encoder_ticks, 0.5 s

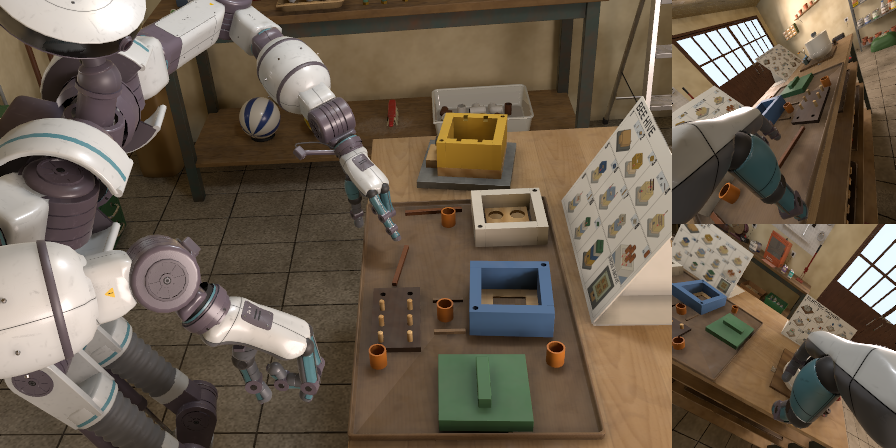R joints 88 122 -63 141 81 -53 37, 396 -499 281, -1 0 -100, 99 -13 -1, 21, tips 21 29 153, 23 86 155, 9 55 93. L joints 111 70 -114 128 64 -22 12, 556 166 64, 12 -17 -98, -56 81 -20, 74, tips 25 3 155, 24 -130 153, 9 -52 90. Torso joints 488. Base. Camera 516 -1236 1054, -3 82 -57, 99 -4 -10
3051,3433,1330,3655,2971,1440,2471,21,21,29,153,23,86,155,9,55,93,3310,2846,746,3499,2774,1798,2189,74,25,3,155,24,-130,153,9,-52,90,488,0,0,2048

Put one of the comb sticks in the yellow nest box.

3050,3432,1330,3655,2971,1440,2471,21,21,29,153,23,86,155,9,55,93,3278,2829,786,3503,2688,1760,2302,70,21,0,153,22,-122,155,8,-54,92,488,0,0,2048
